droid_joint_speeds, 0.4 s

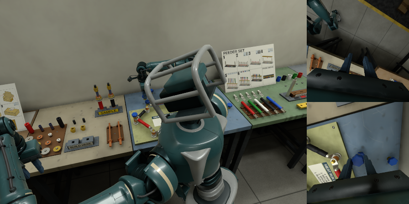R joints 111 46 -113 86 -75 84 -15, 520 -280 89, 1 0 -100, 78 -63 1, 34. L joints 153 72 -124 92 109 -116 -7, 371 449 267, -1 -1 -100, 43 90 -1, 33. Torso joints 270. Base. Camera -190 444 822, 52 -59 -62, -78 -62 -6

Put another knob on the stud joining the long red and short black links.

[0.19, 0.06, 0.06, 0.60, 0.06, 0.04, 1.02, 0.80, 0.00, 0.00, 0.00, 0.00, 0.00, 0.00, 0.00, 0.70, 0.000, 0.000, 0.000, 0.000]
